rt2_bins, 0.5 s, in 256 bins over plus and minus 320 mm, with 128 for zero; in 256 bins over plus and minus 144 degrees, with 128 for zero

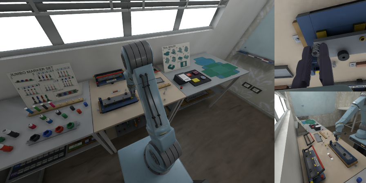R 523 -19 89, 0 -1 -100, 1 100 -1, 14. Head -23 46. Camera 14 153 668, 64 -28 -72, -40 -92 0

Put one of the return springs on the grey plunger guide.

0 135 132 122 128 128 128 219 128 128
